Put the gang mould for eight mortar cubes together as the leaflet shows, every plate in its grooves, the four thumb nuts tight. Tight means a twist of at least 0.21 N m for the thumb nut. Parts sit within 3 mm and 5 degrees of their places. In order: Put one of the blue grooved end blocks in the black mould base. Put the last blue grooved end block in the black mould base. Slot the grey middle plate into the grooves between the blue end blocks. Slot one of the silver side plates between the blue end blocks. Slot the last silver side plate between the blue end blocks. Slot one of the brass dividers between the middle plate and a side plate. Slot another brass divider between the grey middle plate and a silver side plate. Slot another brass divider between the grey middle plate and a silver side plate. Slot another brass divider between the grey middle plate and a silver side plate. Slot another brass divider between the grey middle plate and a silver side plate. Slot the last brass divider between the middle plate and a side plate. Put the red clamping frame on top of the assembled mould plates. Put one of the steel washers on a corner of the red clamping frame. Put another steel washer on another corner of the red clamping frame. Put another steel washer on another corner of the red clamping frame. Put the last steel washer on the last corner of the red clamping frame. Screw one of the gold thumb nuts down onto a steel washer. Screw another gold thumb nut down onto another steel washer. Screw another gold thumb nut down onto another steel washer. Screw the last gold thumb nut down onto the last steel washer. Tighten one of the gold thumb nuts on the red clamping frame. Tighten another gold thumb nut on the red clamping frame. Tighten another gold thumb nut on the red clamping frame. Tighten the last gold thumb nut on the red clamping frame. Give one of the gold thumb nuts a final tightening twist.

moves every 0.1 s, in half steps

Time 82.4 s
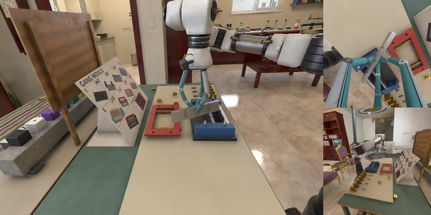C528 R526565375500600500457500590003t500490697i503506696m497506696e566518450

R519494577503414499500
R519496577503414499500
R519496577502412501500
R518498574500416500500
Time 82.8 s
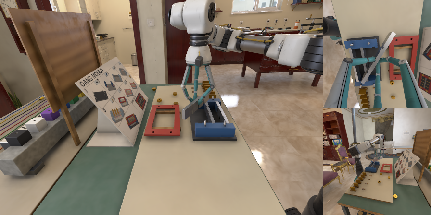C528 R529566388500600500419500559003t500490697i503506696m497506696e577520458

R518500570500420500500
R516508562501428498500
R514520549500440500500
R509530533500456500500
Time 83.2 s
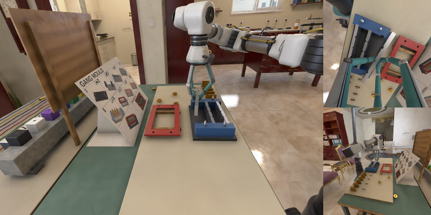C528 R532568399500600500402500519003t500490697i503506696m497506696e588522463

R507536516502474501500
R504528505
R504516497
hold
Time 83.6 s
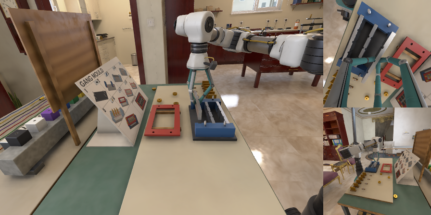C528 R532574402500600500400500508003t500490697i503506696m497506696e591523464

hold
hold
hold
hold
hold
hold
hold
R502492497
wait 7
R504494497
R504498497
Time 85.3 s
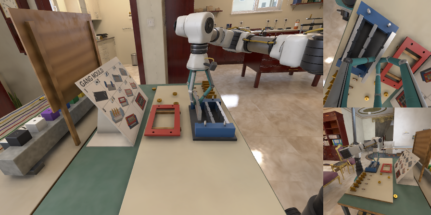C528 R532575402500600500400500508003t500490697i503506696m497506696e591523464

R506500497499498502500
R506504497
R505504496
R505504496499500502500
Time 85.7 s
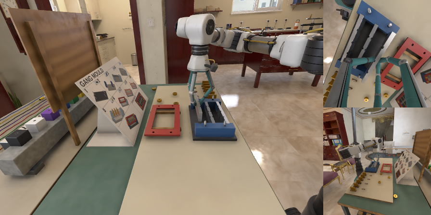C528 R533576402499600500400499507003t500490697i503506696m497506696e592523465

R502504497
R504502497
R503500499
R500498500
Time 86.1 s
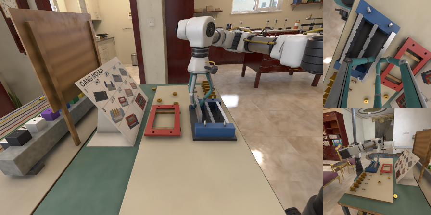C528 R533578401498600499400498507003t500490697i503506696m497506696e593524465

R502498501
R505496498
R506496497
R507494492
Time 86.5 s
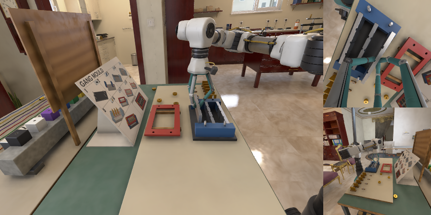C528 R533578402498600499400498507003t500490697i503506696m497506696e594524465

R502494492
R499494493
R499496497
R501498498
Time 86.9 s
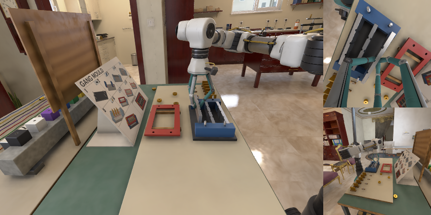C528 R533579401498600499400498507003t500490697i503506696m497505696e593524465

R503500499
R504504497
R504506497
R504508497
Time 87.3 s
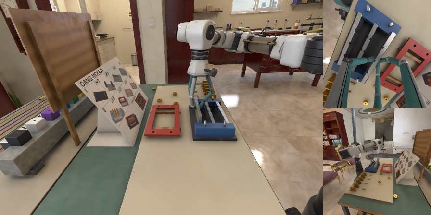C528 R533580401498600499400498507003t500490697i503506696m496505696e593524465

R503506499
R503506499
R503506499
R504508497
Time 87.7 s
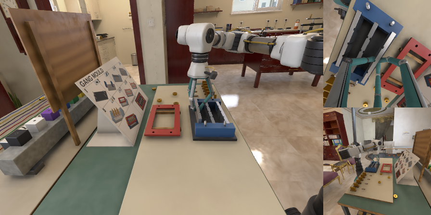C528 R533582401498600499400498507003t500490697i503506696m497505696e594524465

R504508497
R504508497
R502506497
R502506497
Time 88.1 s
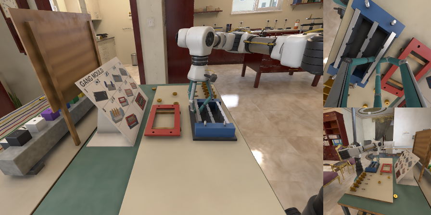C528 R533585401498600499400498507003t500490697i503506696m497506696e594525465

R502506497
R503504499
R503502499
R503502499
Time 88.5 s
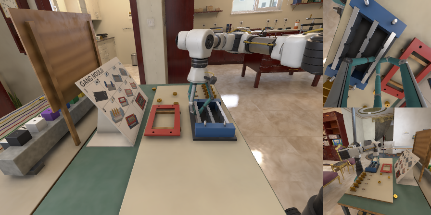C528 R533587401498600499400498507003t500490697i503506696m497505696e595525465

hold
R504498497
R504496497
hold
hold
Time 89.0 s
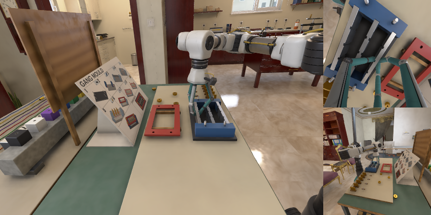C528 R533588401498600499400498507003t500490697i503506696m496506696e595525465

R502498497t500519492i479486488m522486488
Rt500499500i500500501m500500501
Ri501500500m499500500
Rt500499500i501500500m499500500
Rt500499500i501500499m499500499
Rt500499500i502500500m499500500
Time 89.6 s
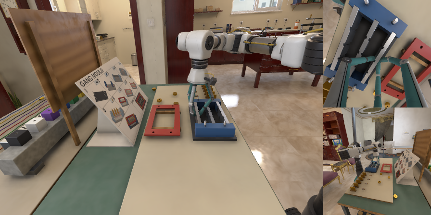C528 R533588401498600499400498507010t500486698i506508697m494508697e595525465

Rt500494501i508503501m492503501
R503496499t500492501i512503502m488503502
Rt500493501i511502502
R503496499t500499501i505501502m496501501
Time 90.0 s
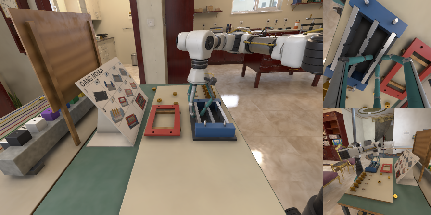C528 R533588401498600499400498507029t500478699i518510699m483510699e595525465

Ri501500501
R502494497
R502476497
R503454499500504500500
R510440510500516500500
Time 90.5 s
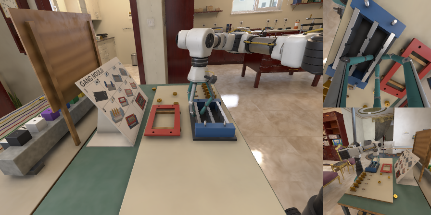C528 R533585401498600499400498508028t500480699i518510699m483511699e594525465

R519440527500534500500
R537450553500556500500
R552462579500576500500
R566474599499590497500e625496526
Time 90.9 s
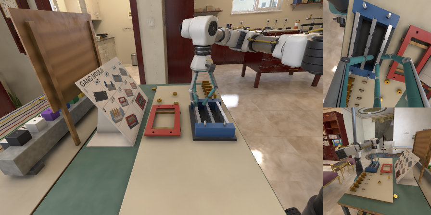C528 R538577409498600500406498535028t500480699i518510699m483511699e603523468

R573484612499598497500e641502522
R575492615499600497500e644504512
R577498616499602497500e645504503
R576504614501600498500e640506496
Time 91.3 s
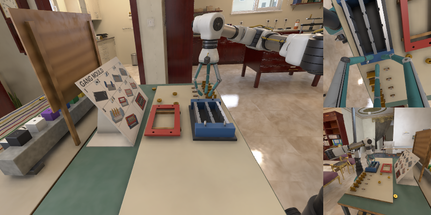C528 R550575428499600499441500580028t500480699i518510699m483511699e626523470

R574512610501598498500e629502487
R564522595501588498500e612504485
R555530579501576498500e588500483
R537536553501558498500e562500487
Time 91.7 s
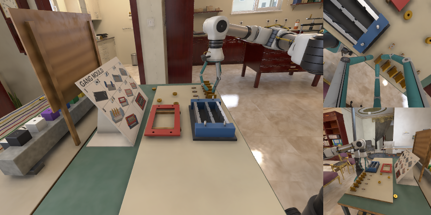C528 R561578445500600499490501599028t500480699i518510699m483511699e646524467

R524536532503542499500e540500490
R511524513
R504512505502510501500
hold
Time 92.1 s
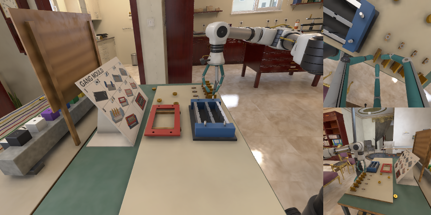C528 R564583449500600500508500600028t500480699i518510699m483511699e650524466

R503498499
hold
hold
hold
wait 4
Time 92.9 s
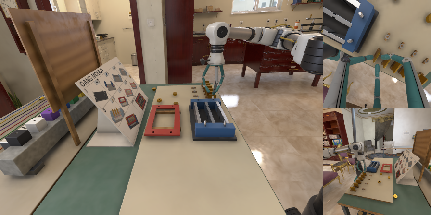C528 R564584450500600500509500600028t500480699i518510699m483511699e651524466

R499510497t500504500i496498500m503498500
R496524495500502500500t500510497i488493496m511493496
R498534495t500502500i499499500m500499500
R500534496t500505499i493496498m506496499
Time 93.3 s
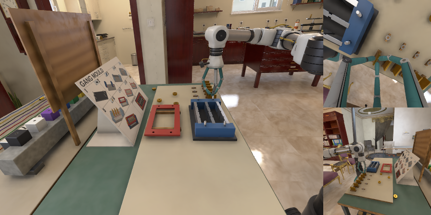C528 R563588449500600500509500600016t500485698i512507698m488507698e650524466

R502522497t500497502i504502502m496502503
Rt500498501
hold
Rm499501500
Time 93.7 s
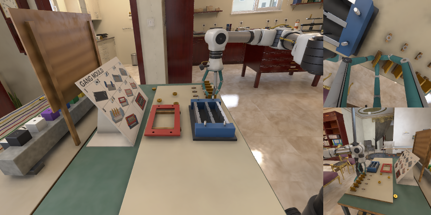C528 R563590449500600500509500600020t500484700i514508699m486508700e651524466

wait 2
R503500499t500505500i496498500m504497500
R503502499500498500500
Rt500505500i496498500m504497500
Rt500505500i496498500m505498500
